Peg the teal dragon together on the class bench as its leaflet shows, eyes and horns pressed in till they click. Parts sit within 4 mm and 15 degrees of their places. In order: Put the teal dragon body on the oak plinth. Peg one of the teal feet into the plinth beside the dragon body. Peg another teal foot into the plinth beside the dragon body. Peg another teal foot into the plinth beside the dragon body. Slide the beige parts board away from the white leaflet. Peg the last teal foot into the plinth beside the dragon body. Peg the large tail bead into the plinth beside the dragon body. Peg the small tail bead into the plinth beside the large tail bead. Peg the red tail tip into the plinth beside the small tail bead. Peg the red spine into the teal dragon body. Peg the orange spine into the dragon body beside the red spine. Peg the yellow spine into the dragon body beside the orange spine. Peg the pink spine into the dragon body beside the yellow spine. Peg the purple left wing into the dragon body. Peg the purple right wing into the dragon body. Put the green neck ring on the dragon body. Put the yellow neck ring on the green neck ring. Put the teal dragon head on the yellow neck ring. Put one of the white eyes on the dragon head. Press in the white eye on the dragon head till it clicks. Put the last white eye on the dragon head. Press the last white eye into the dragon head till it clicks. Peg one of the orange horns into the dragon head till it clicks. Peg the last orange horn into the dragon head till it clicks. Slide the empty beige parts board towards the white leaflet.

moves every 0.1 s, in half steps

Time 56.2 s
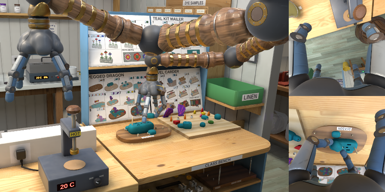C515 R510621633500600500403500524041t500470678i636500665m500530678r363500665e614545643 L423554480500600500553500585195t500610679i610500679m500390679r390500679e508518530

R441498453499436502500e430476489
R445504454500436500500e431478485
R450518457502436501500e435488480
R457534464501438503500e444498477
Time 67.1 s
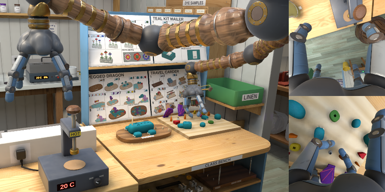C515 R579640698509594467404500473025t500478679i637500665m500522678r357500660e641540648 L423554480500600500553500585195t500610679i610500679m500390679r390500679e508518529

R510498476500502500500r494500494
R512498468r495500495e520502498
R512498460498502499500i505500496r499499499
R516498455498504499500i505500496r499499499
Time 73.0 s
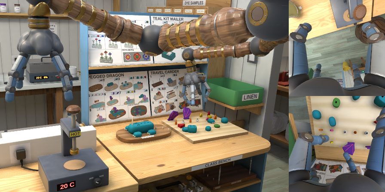C515 R582621706525596490409527531076t500452679i644500659m500548678r355500659e647530652 L423554480500600500553500585195t500610679i610500679m500390679r390500679e508518529

R492562533513512491500
R499562510510506495500
R503552499
R504536495
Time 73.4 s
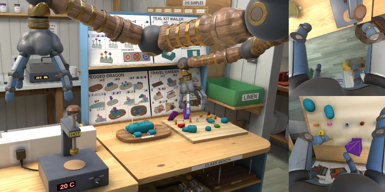C515 R580635711530595494412530538076t500452679i644500659m500548678r355500659e636535650 L423554480500600500553500585195t500610679i610500679m500390679r390500679e508518530

R503518497
hold
hold
hold
hold
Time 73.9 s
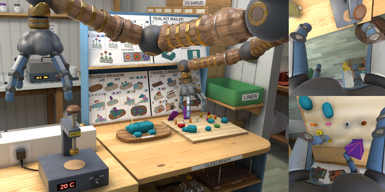C515 R581637711529595495412529538076t500452679i644500659m500548678r355500659e636537650 L423554480500600500553500585195t500610679i610500679m500390679r390500679e508518529

R501496496
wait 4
R501496496
hold
hold
R506506495
R508514494
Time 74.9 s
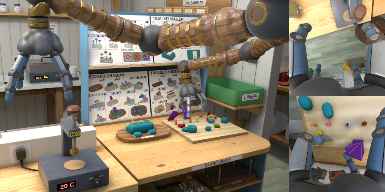C515 R581639711529595495412529538076t500452679i644500659m500548678r355500659e636537650 L423554480500600500553500585195t500610679i610500679m500390679r390500679e508518530

R506520494e482506497
R504520495
R501520496
R501518496
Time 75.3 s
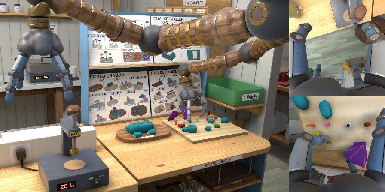C515 R582644711529595494412529538076t500452679i644500659m500548678r355500659e635539649 L423554480500600500553500585195t500610679i610500679m500390679r390500679e508518529

R503510490
R505502485
R508496481
R511496478
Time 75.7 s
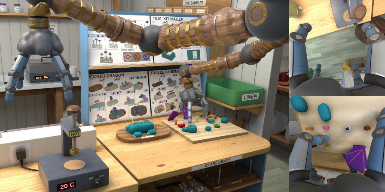C515 R583645708529595495412529538079t500452679i644500659m499551679r355500659e637540648 L423554480500600500553500585195t500610679i610500679m500390679r390500679e508518530

R513498473500502500500m501498500
R515498465
R518498462m504495500
R519498458m505494500
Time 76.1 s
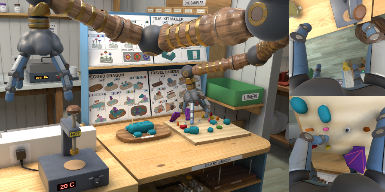C515 R586645702529596495412528539080t500452679i644500659m497551679r355500659e645542648 L423554480500600500553500585195t500610679i610500679m500390679r390500679e508518529

R520498456498502499500m505493499e524504497
R520500456m506493499
R519500458m505493499
R517498457m505493499
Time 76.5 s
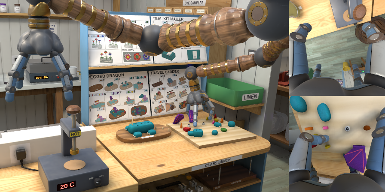C515 R590645693529596495413528540076t500452679i644500659m499548679r355500659e654543646 L423554480500600500553500585195t500610679i610500679m500390679r390500679e508518529

R519498458498502499500
R519498458
R519498458498502499500
R519498458m504495498
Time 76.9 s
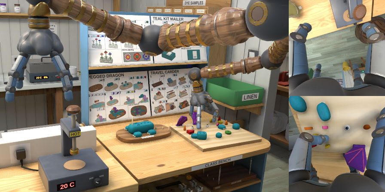C515 R593645686529596494414528541075t500452679i644500659m500547679r355500659e662545644 L423554480500600500553500585195t500610679i610500679m500390679r390500679e508518529

R519496460e516504495
R517498459498502499500m504496498e516500496
R516498463m503496498e512504495
R514496469498502499500
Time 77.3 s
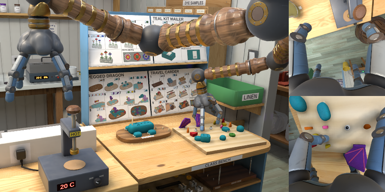C515 R597645678529596494414529542075t500452679i644500659m501547679r355500659e668546642 L423554480500600500553500585195t500610679i610500679m500390679r390500679e508518529

R511496472m502497499
R510498476
R508498480500500500500
R507498483m502496499
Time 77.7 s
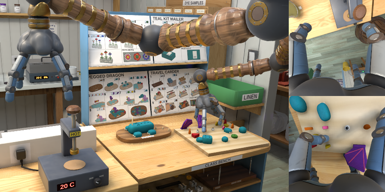C515 R599645673529596493415529543076t500452679i644500659m501548679r355500659e672547640 L423554480500600500553500585195t500610679i610500679m500390679r390500679e508518529

hold
R501496496m502496499
R499486502m501496499
R498474508
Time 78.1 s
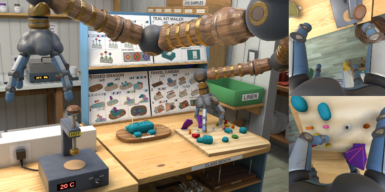C515 R599643673529595493415529543074t500452679i644500659m501546678r355500659e672547640 L423554480500600500553500585195t500610679i610500679m500390679r390500679e508518529

R498464506
R499458502m499501500
R500460500m499503501
R501466498
